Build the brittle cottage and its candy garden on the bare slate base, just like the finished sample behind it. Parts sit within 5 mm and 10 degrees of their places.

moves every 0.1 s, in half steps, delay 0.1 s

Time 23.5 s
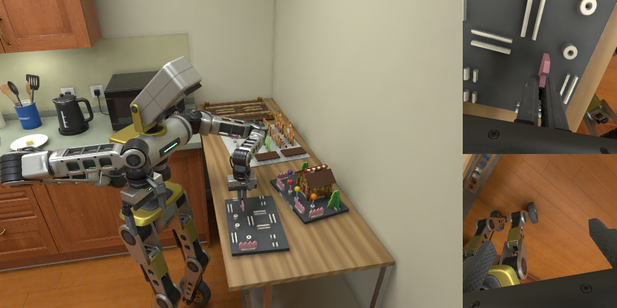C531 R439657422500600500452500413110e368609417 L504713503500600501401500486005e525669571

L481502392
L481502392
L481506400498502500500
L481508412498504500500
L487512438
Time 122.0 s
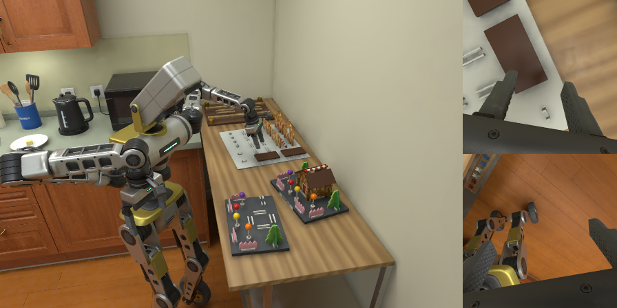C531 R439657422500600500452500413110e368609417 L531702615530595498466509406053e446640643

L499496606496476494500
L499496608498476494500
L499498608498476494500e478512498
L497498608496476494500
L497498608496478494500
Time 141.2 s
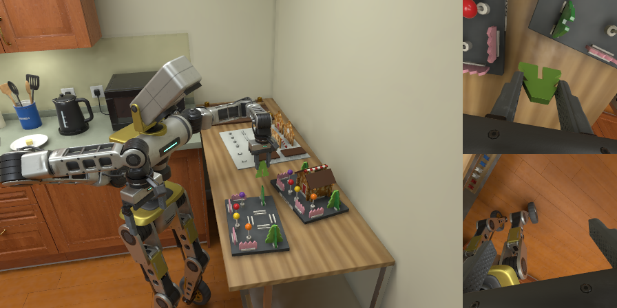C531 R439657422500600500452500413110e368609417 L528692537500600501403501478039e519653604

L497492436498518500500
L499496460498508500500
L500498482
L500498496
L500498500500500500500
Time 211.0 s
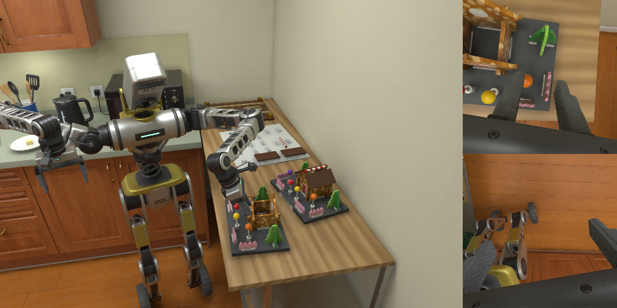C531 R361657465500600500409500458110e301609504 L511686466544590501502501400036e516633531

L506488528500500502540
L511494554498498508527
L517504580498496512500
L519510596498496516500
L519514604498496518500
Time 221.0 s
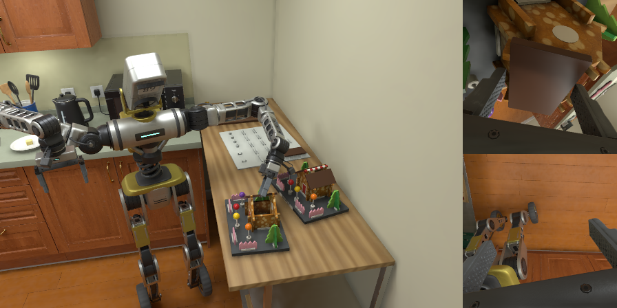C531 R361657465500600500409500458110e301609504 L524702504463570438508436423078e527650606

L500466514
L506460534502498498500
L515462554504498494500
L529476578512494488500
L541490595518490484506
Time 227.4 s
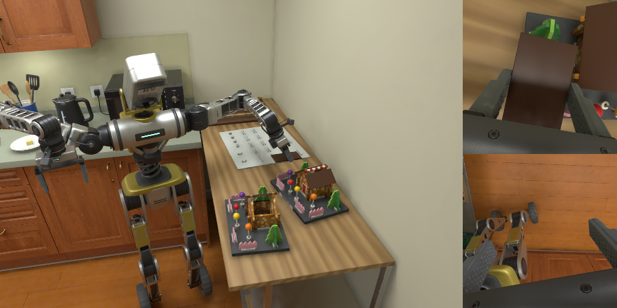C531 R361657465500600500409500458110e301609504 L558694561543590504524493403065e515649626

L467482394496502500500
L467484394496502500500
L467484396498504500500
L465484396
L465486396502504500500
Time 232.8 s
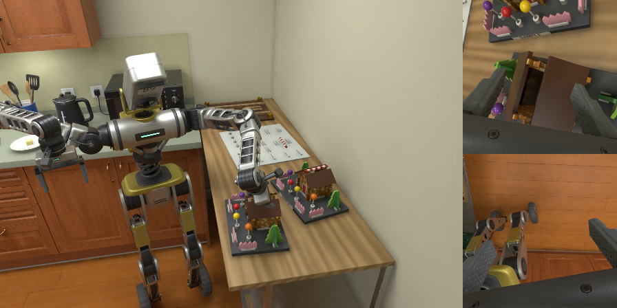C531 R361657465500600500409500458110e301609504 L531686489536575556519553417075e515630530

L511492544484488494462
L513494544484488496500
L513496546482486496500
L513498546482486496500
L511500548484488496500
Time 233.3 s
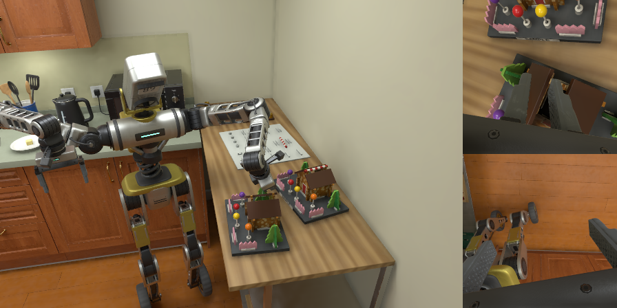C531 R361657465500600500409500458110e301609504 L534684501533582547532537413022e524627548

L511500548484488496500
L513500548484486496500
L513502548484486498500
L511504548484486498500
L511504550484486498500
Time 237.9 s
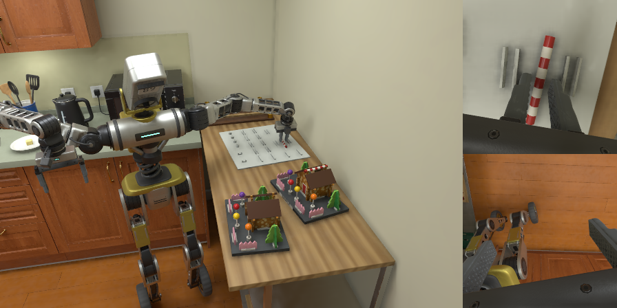C531 R361657465500600500409500458110e301609504 L566725657496597524598500518022e498658639

L502508500
hold
hold
L498500500500500500487
hold
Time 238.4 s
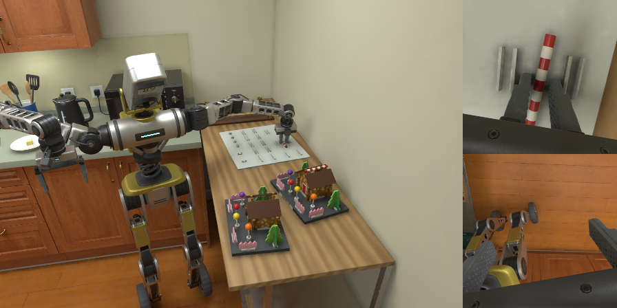C531 R361657465500600500409500458110e301609504 L567726657496597524598500518021e498659639

hold
hold
L500500500500500500497
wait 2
L500488498
L498476492e496498504
L492476472500502500500
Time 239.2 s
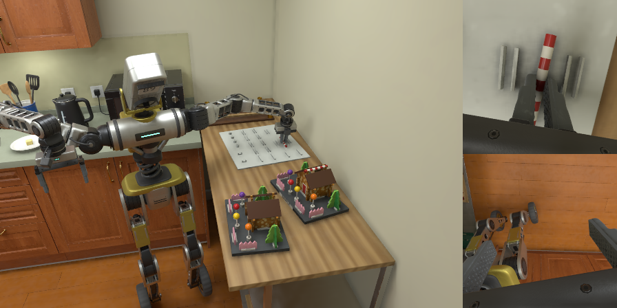C531 R361657465500600500409500458110e301609504 L566724657496597524598500518011e497658639

L485482448500506500500
L479482426500514500500
L477478408500524500500
L475476402500530500500e482494510
L475476400500530502500e492498504
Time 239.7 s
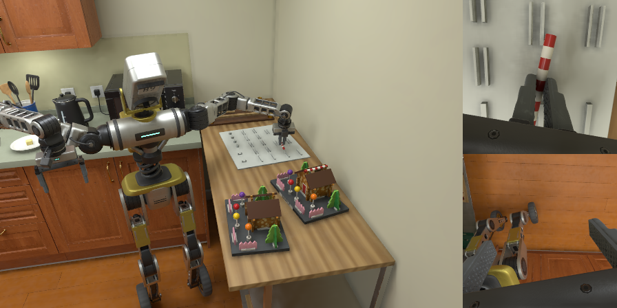C531 R361657465500600500409500458110e301609504 L561718636501597524600499501011e492656643

L475476400500530502500
L475476400498532500500
L475478400498532500500
L475476400500530502500e524498488
L475476398500530502500e530504484
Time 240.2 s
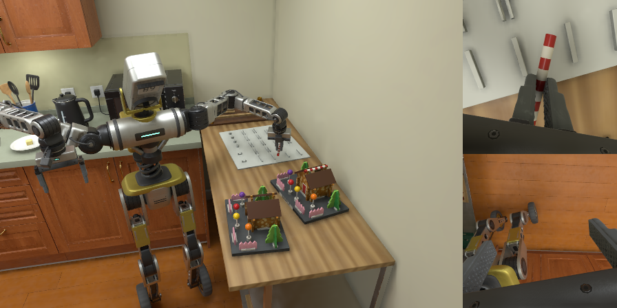C531 R361657465500600500409500458110e301609504 L554711608507597524596500472011e494654641

L475478398500530500500
L475476400500530500500
L475476400498532502500
L475478400498532502500e551498459
L475478400500530500500e555498453
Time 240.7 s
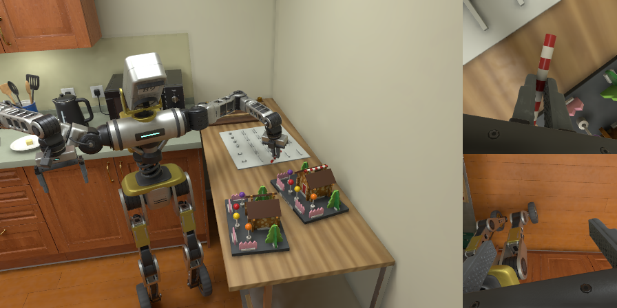C531 R361657465500600500409500458110e301609504 L547705580513597520584500445011e506653634

L475476400500530500500e557496445
L475478400500530500500
L475478400500530500500
L473478398500530502500
L473478398500532500500
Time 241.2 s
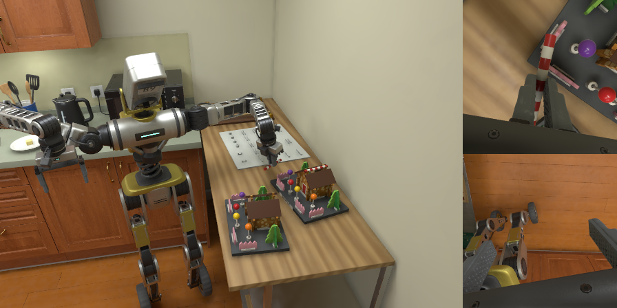C531 R361657465500600500409500458110e301609504 L540698552519597516564500423011e522650615

L475478400500532500500
L475478400498530500500
L475478398498530500500
L473480398500530500500
L473480398500530500500e517482406
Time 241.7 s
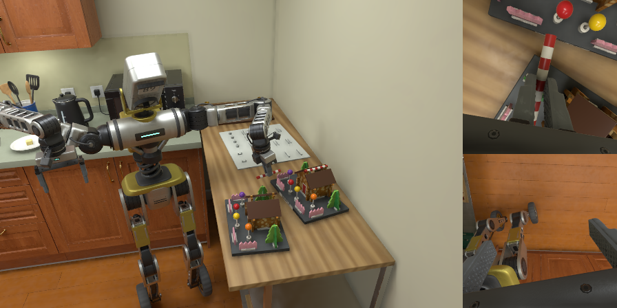C531 R361657465500600500409500458110e301609504 L532692524523597510539500408011e532646590

L473480398500530500500e509478408
L475482400500530500500e501478406
L477486406498528500500
L479490418498524500500
L485500446500514500500
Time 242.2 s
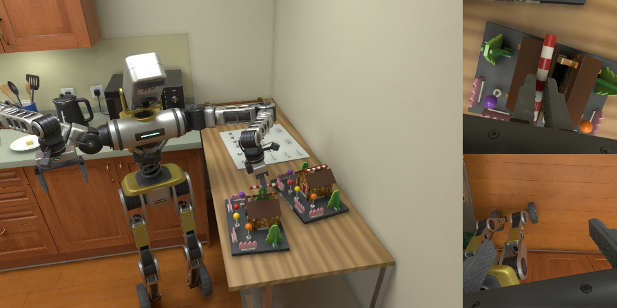C531 R361657465500600500409500458110e301609504 L525688498525597504513501401011e532641565

L492508470500506500500
L498508488
L500504498498500500500
hold
hold
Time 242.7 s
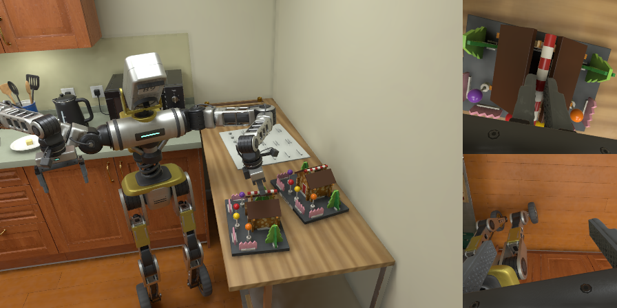C531 R361657465500600500409500458110e301609504 L524689494525597503511500401011e532642562

L498506500
L498512500
L500518500500502502500
L500520500
L500518500500500500500
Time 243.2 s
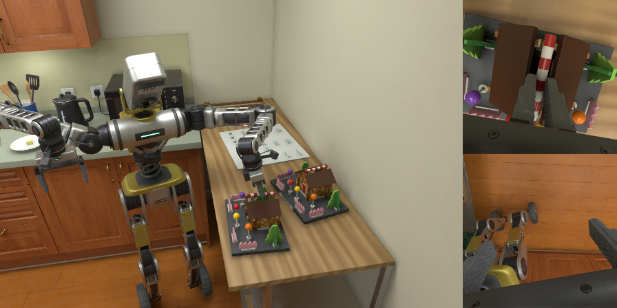C531 R361657465500600500409500458110e301609504 L524693494524597503510500400011e532643562

L500514500
L500508500
hold
hold
L500500500500500500505
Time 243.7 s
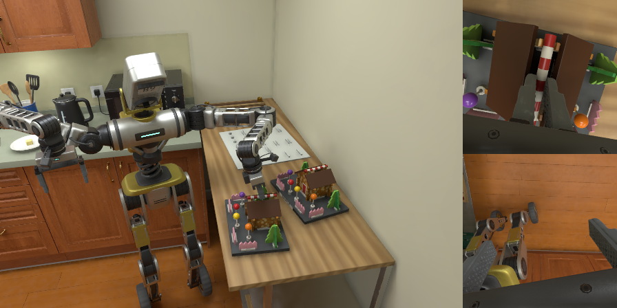C531 R361657465500600500409500458110e301609504 L524695494524597503510500401011e532644562

hold
hold
hold
L500494500
L500480500
L500462500
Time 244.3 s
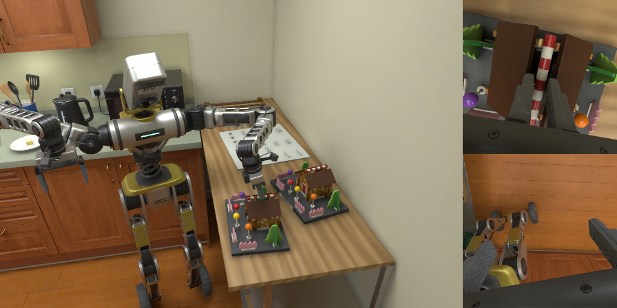C531 R361657465500600500409500458110e301609504 L524693494524597503510500401016e532643562

L500446500
L500436500
L500430500
L500432500500500500540e494466494
L500442498500500500540e492460496
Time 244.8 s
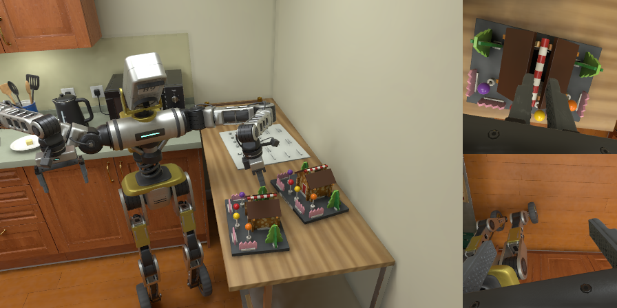C531 R361657465500600500409500458110e301608504 L524675494524597502510500401037e531636561

L500456500500500500540e492464498
L500470500500500500524e494474500
L502482500e496484500
L502490500e498490502
L500494500e498492500
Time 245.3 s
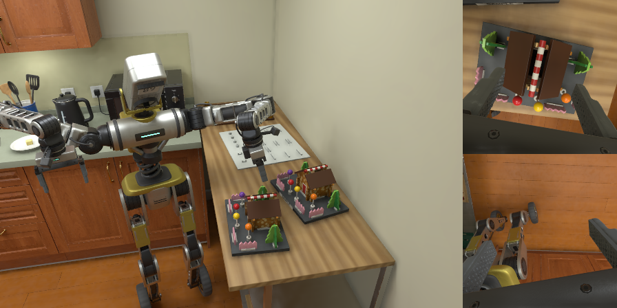C531 R361657465500600500409500458110e301609504 L524668494524597502510500401080e530630561

hold
hold
hold
hold
hold
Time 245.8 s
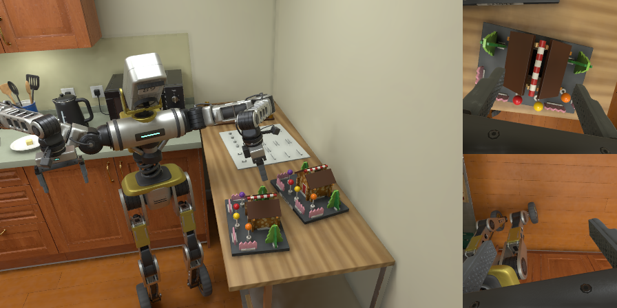C531 R361657465500600500409500458110e301609504 L524667494524597502510500401080e530629561

hold
hold
hold
hold
hold
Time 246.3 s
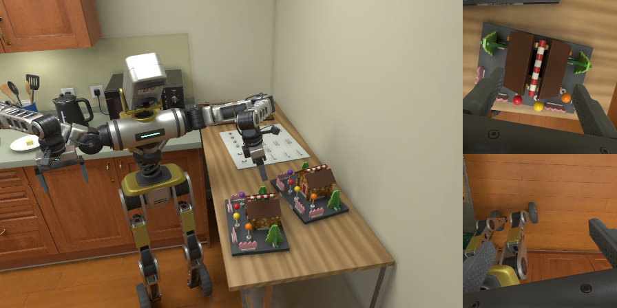C531 R361657465500600500409500458110e301609504 L524667494524597502510500401080e530629561

done
